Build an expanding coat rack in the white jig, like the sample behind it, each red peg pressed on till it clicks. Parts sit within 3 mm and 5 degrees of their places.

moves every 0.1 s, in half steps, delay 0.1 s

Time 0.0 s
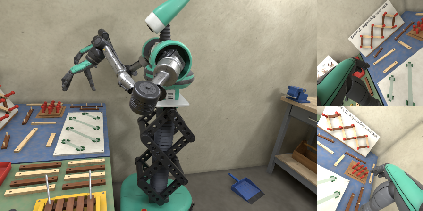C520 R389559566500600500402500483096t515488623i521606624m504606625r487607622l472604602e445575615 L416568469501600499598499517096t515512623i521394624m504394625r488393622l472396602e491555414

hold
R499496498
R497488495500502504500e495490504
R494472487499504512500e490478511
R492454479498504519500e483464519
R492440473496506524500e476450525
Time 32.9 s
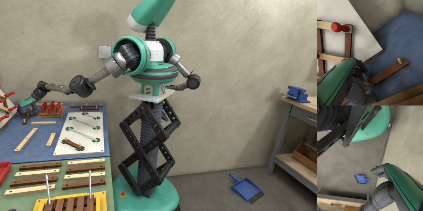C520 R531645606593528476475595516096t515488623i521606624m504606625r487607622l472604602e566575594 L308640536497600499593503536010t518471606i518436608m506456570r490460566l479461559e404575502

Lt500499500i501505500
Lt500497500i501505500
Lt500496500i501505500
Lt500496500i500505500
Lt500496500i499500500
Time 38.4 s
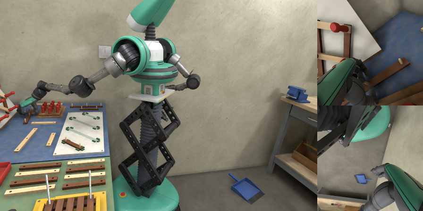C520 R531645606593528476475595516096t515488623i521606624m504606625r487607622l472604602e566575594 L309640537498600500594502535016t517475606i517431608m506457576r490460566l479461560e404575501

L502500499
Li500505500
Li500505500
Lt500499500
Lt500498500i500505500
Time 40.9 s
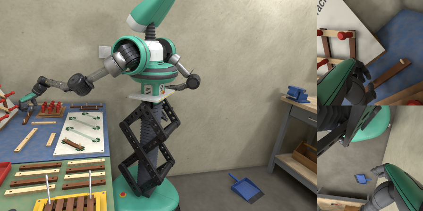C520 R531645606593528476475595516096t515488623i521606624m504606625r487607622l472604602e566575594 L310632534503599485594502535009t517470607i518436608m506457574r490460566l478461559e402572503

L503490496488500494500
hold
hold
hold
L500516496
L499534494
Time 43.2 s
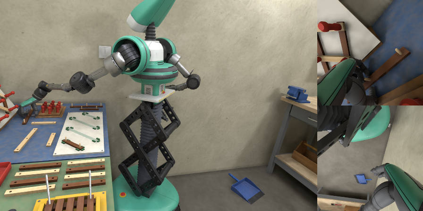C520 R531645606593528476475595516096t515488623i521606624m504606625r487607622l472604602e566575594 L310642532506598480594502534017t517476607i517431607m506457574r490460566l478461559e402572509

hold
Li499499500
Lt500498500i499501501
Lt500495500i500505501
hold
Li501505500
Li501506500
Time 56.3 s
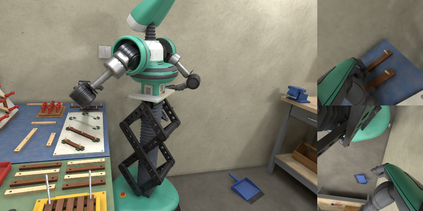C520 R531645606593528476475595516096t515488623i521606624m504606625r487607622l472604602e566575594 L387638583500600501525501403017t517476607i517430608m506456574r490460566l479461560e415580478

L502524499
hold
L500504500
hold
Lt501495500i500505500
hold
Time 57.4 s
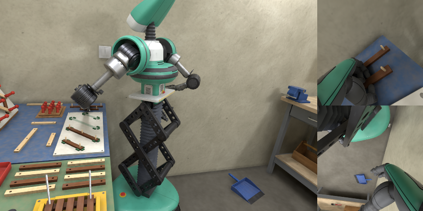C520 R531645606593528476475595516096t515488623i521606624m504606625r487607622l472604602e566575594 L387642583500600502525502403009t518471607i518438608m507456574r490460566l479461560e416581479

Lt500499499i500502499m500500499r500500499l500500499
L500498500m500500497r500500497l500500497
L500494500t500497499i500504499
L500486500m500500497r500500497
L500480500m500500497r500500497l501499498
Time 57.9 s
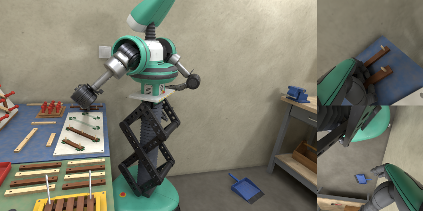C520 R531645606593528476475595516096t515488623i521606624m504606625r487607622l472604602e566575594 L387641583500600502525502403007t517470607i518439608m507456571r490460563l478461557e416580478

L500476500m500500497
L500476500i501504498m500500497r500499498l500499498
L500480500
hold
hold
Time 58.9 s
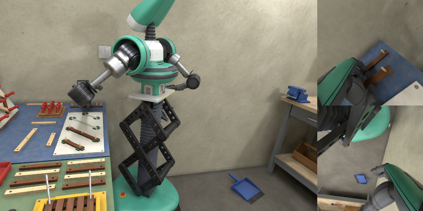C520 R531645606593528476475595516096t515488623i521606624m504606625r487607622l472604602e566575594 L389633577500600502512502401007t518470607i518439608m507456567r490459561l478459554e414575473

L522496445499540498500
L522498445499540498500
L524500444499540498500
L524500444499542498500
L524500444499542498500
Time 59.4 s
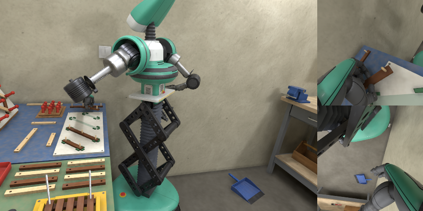C520 R531645606593528476475595516096t515488623i521606624m504606625r487607622l472604602e566575594 L395632563501600502476502403007t518470607i518439608m507456567r490459561l478459554e415567463

L522502445499540498500
L521510452499534498500
L516516464499528498500
L509516478499516498500
L505510491
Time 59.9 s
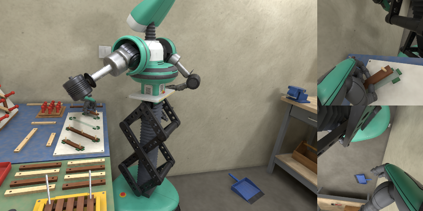C520 R531645606593528476475595516096t515488623i521606624m504606625r487607622l472604602e566575594 L400635553502600501451502413007t518470607i518439608m507456567r490459561l478459554e416565459

hold
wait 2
L499502498
L500504496
L500506496
L501508497
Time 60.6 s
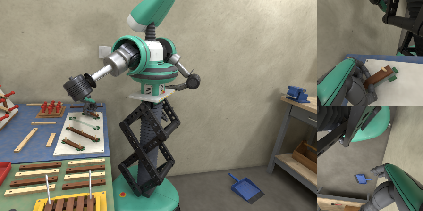C520 R531645606593528476475595516096t515488623i521606624m504606625r487607622l472604602e566575594 L400636552503600501451502413007t518470607i518439608m507456567r490459561l478459554e417565459

L500510500
L500510500
L500510500
L500510500
L500510500
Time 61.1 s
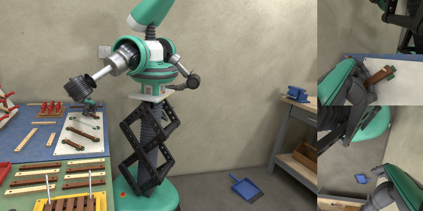C520 R531645606593528476475595516096t515488623i521606624m504606625r487607622l472604602e566575594 L400639552503600501451502413007t518470607i518439608m507456567r490459561l478459554e417566460

L500510500
L500508500
L500498500
hold
hold
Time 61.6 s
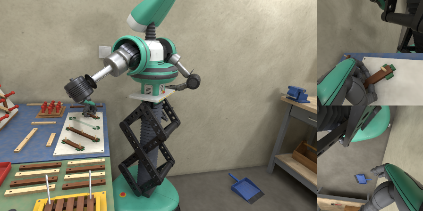C520 R531645606593528476475595516096t515488623i521606624m504606625r487607622l472604602e566575594 L400639552502600501451502413007t518469607i518439608m507456567r490459561l478459554e417566460

L500500500
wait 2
Lt500499499i500502499
Lt500499500i500501500
Lt500501500i500499500
Lt500502500i500498500
Lt500503500
Lt500503500i500498500
hold
Lt500499500i500498500m500500503r500500502l500500502
L499492503499498498500t499502499i499495499m500500505r500501503l501502503
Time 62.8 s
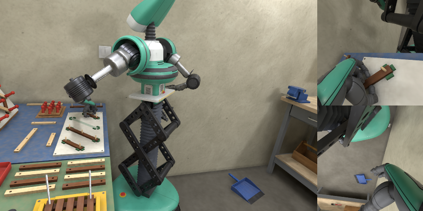C520 R531645606593528476475595516096t515488623i521606624m504606625r487607622l472604602e566575594 L400640552503600501451502413012t518473607i518435608m507456567r490459561l478459554e417566460

L495472509499494498500m500500505r500502503
L487458524500488500500t499503500m500500504r500501503l500501503
L475464545499476503500l500500502
L468478564498466501500
L464488573500462500500r500500501l500500501
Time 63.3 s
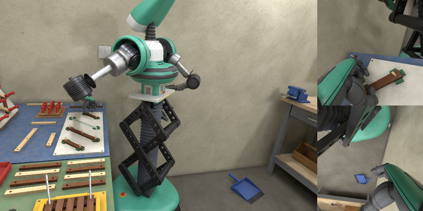C520 R531645606593528476475595516096t515488623i521606624m504606625r487607622l472604602e566575594 L397633558502600500462501407017t517476607i517431607m507456574r491460565l479461559e415567463

L464492573501462502500
L464492573501462502500
L464492573501462502500
L464492573501462502500
L464494573501462502500
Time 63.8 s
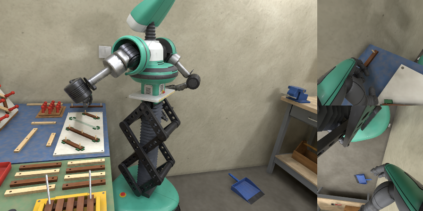C520 R531645606593528476475595516096t515488623i521606624m504606625r487607622l472604602e566575594 L387631577502600501495501400017t517476607i517431607m507456574r491460566l479461559e411574476

L463494571501460502500
L465498566501464502500
L472504553501470502500
L481508538501480502500
L491508518501490502500
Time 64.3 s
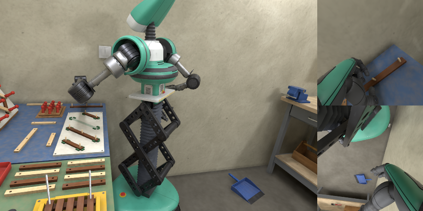C520 R531645606593528476475595516096t515488623i521606624m504606625r487607622l472604602e566575594 L379631593501600501526501403017t517476607i517431607m507456574r491460566l479461559e409579490

hold
hold
hold
L498518501501500502500
L498536501
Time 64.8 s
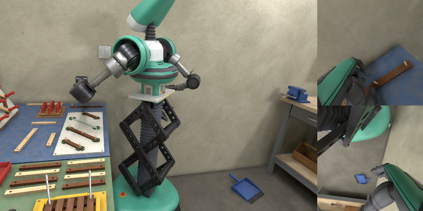C520 R531645606593528476475595516096t515488623i521606624m504606625r487607622l472604602e566575594 L378632595500600502528501404017t517476607i517431607m507456574r491460566l479461559e410579491

L500544500499500503500
L498538501
L501530502
L501522502
hold
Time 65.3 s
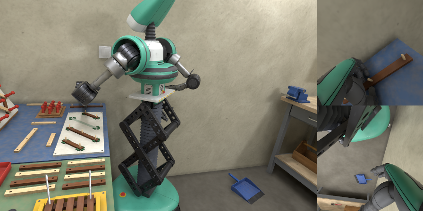C520 R531645606593528476475595516096t515488623i521606624m504606625r487607622l472604602e566575594 L378641595499600501528502404017t517476607i517431607m507456574r491460566l479461559e412582493

L499504498
hold
Lt501495500i501505500
L500500500
hold
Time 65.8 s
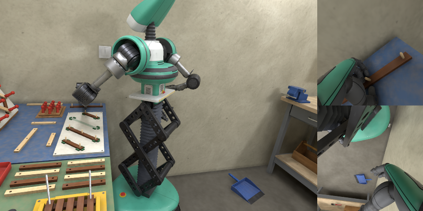C520 R531645606593528476475595516096t515488623i521606624m504606625r487607622l472604602e566575594 L378642595499600501528502404012t517473607i518434608m507456574r491460566l479461559e412582492

Li500505500
Lt500499500i500505500
Lt500498500
Lt500501500i500501500
Lt500499499i500502499m500500499r500499499l500500499
L500498500m500500497r500500497l501500497
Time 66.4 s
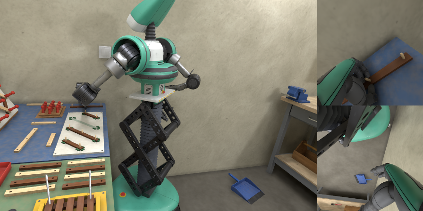C520 R531645606593528476475595516096t515488623i521606624m504606625r487607622l472604602e566575594 L378642595499600501528502404009t517471607i518438608m507456574r491460566l479461559e412582493

L500494500t500497499i500503499
L500488500m500500497r500500497
L500480500m500500497r499500498l500499498
L500476500m500500497r499499498
L500474500i501504498
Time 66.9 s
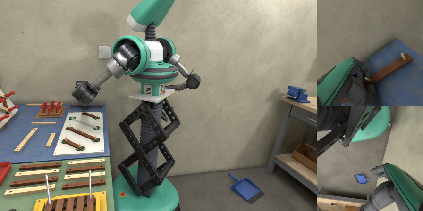C520 R531645606593528476475595516096t515488623i521606624m504606625r487607622l472604602e566575594 L378639595499600501528502404007t517470606i518438608m507456569r490460562l479460556e411581492

L500480500
hold
Lm500500499r500499499l500500499
hold
hold
L501474497500502500500
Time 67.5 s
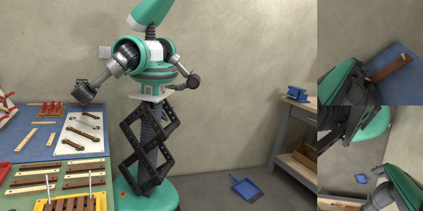C520 R531645606593528476475595516096t515488623i521606624m504606625r487607622l472604602e566575594 L378636595499600501528502404007t518470606i518438608m507456567r490459560l478460554e411581491

L505450487500506500500e487478477
L513448452500516500500
L522466416499526498500
L530484395501532497500
L532494387501536497500
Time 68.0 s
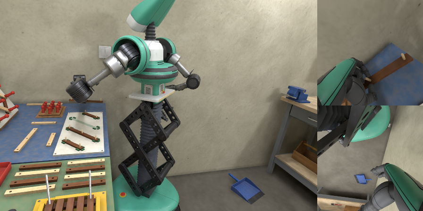C520 R531645606593528476475595516096t515488623i521606624m504606625r487607622l472604602e566575594 L382627580499600502512502401007t518470606i518438608m507456567r490458560l478460554e410573476

L533502384499538498500
L532500385499538498500
L532502385498538496500
L533502384498538496500
L533502384498538496500
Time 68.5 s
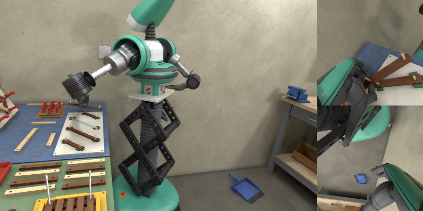C520 R531645606593528476475595516096t515488623i521606624m504606625r487607622l472604602e566575594 L390627551501600502479502402007t518470606i518438608m507456567r490458560l478460554e418559455

L533502384498536496500
L531510388499536498500
L527520399499532498500
L518534431499522498500
L509544467499512498500
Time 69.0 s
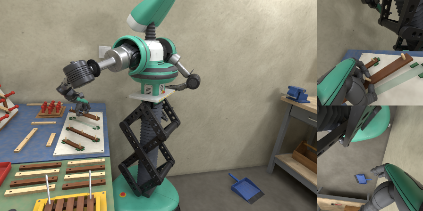C520 R531645606593528476475595516096t515488623i521606624m504606625r487607622l472604602e566575594 L398630526502600501453502412007t518470606i518438608m507456567r490458560l478460554e424546445

L505536491
L501518497
hold
hold
L500500500
hold
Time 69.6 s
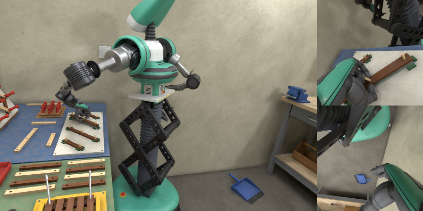C520 R531645606593528476475595516096t515488623i521606624m504606625r487607622l472604602e566575594 L398635524503600501451502413007t518470606i518438608m507456567r490458560l478460554e424548445

hold
L502502499
L503504496499498498500
L501506497
L499508498
L500510500
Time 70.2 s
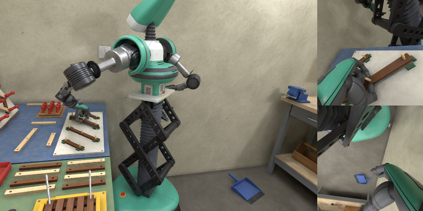C520 R531645606593528476475595516096t515488623i521606624m504606625r487607622l472604602e566575594 L398637524504600501452502412007t518470606i518438608m507456567r490458560l478460554e424549446

L500510500
L500510500
L500510500
L501510502
L500510500
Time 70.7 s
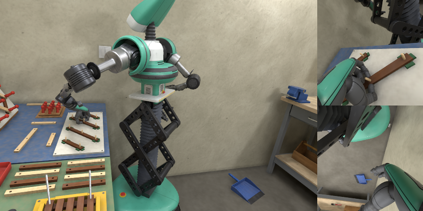C520 R531645606593528476475595516096t515488623i521606624m504606625r487607622l472604602e566575594 L398639524504600501452502412007t518469606i518438608m507456567r490458560l478460554e424551446

hold
L500498500
hold
hold
L500500500
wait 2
Lt500499500i500503499
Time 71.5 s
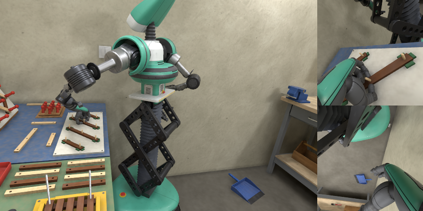C520 R531645606593528476475595516096t515488623i521606624m504606625r487607622l472604602e566575594 L398640524504600501452502412008t518470607i518437608m507456567r490458560l478460554e424551446

Lt500499500i500501500
Lt500501500i500499500
Lt500502500i500498500
Lt500503500i500498499
Li500498500
L496494502t500504500i500497500
L490474507500498500500t499506501i499495500m500500503r500500502l500500502
L475458517500492500500t499504500m500500505r500502503
L445464533501480502500t499501500m500500506r500502503
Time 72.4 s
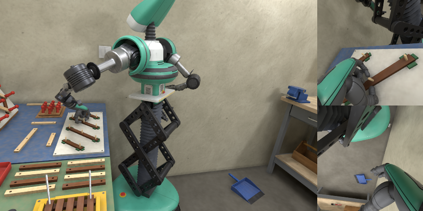C520 R531645606593528476475595516096t515488623i521606624m504606625r487607622l472604602e566575594 L396635526504600501454502411017t517477607i517432608m507456570r490459562l478460556e424550446

L416478547501470502500r500501503l500500502
L398488542500464500500
L391492528498462501500m499500501r500500502
L392492505499460503500r500500502l501500501
L394492486500460504500l501500501
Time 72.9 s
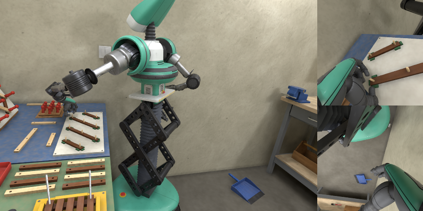C520 R531645606593528476475595516096t515488623i521606624m504606625r487607622l472604602e566575594 L371632534503600501483501402017t517476607i517431608m506456574r490460565l478460558e418558454

L396492468502460504500
L402494453502460504500l500500501
L412494436500462504500l500501501
L426498429499468503500e498490496
L447506439499476503500e496492497
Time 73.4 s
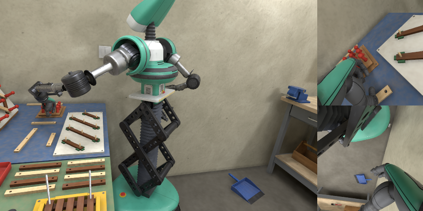C520 R531645606593528476475595516096t515488623i521606624m504606625r487607622l472604602e566575594 L347630521500600502516502401017t517476607i517431608m506456574r490460566l478461559e416559456

L468510460501484502500
L484508481
hold
L500500500
hold
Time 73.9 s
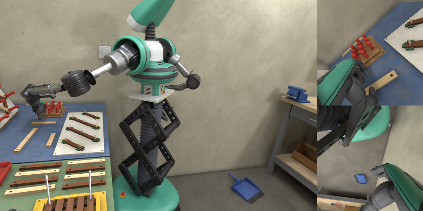C520 R531645606593528476475595516096t515488623i521606624m504606625r487607622l472604602e566575594 L343632516500600502523502403017t517476607i517431608m506456574r490460566l478461559e416559456

L502506499
L500520500498500501500
L501534502
L503540501
L502536499
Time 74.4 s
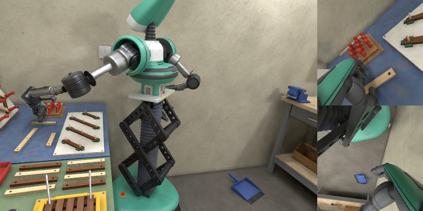C520 R531645606593528476475595516096t515488623i521606624m504606625r487607622l472604602e566575594 L343638516499600501523502403017t517476607i517431608m506456574r490460566l478461559e416561458

L500528500
L500518500
hold
L500502500
Lt500499500i500501500
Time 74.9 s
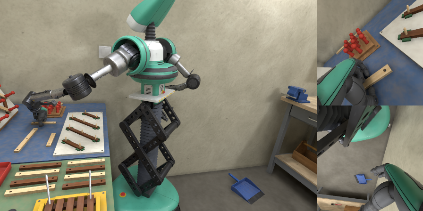C520 R531645606593528476475595516096t515488623i521606624m504606625r487607622l472604602e566575594 L343642516499600502523502403017t517476607i517431608m506457574r490460566l478461559e416564459

Lt501495500i501505500
hold
Li501505500
Lt500498500i500505500
Li500505500
Lt500498500i500505500
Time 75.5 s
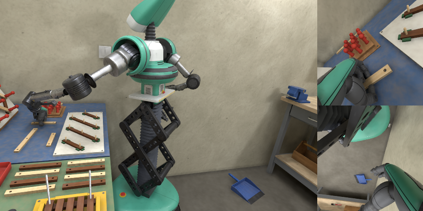C520 R531645606593528476475595516096t515488623i521606624m504606625r487607622l472604602e566575594 L343642516499600502523502403008t517471607i518438608m506457574r490460566l478461559e416564459

Lt500501499i500501499
Lt500499498i500502498m500500498r500499498l501499498
L500498500m501500497r500500497
L500492500t501496499i501503499l501500497
L500486500m500500497r500500497l500500498
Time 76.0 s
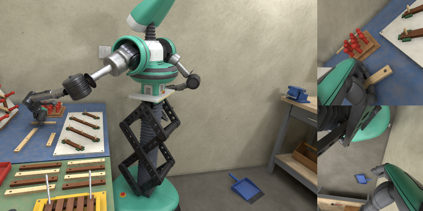C520 R531645606593528476475595516096t515488623i521606624m504606625r487607622l472604602e566575594 L343642516499600501523502403008t517470606i518439607m507457571r490460564l479460557e416563459

L501480502t500498500m500500497r500500497l500500498
L501476502l500499498
L500474500i500504499m500500498r500499498
L500482500
L500492500
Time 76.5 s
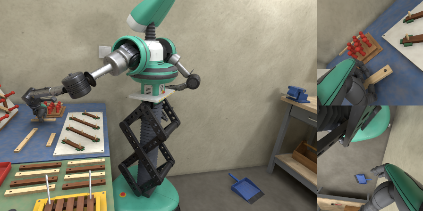C520 R531645606593528476475595516096t515488623i521606624m504606625r487607622l472604602e566575594 L343636516499600501523502403007t518470606i518438608m506457568r490459561l479460555e416561457

L500498500499500498500
hold
hold
L509486514500494500500
L518474529500484500500
